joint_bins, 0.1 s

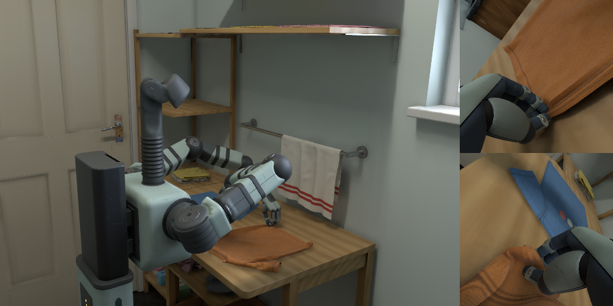R joints 116 5 66 114 30 8 -54, 367 131 26, 2 2 -100, 29 96 3, 0, tips 13 38 102, 17 51 105, 4 49 105, -11 45 102. L joints 110 18 44 64 19 -49 -100, 592 97 18, -1 5 -100, -8 100 5, 0, tips 14 -37 101, 18 -49 105, 3 -48 104, -10 -46 102. Torso joints 566. Base. Camera -487 -1143 726, 56 79 -25, 82 -58 1

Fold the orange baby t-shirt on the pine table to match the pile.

129 130 129 130 127 127 126 0 128 128 128 128 128 128 128 128 128 128 128 128 129 127 127 128 129 127 129 2 128 128 128 128 128 128 128 128 128 128 128 128 128 128 128 128
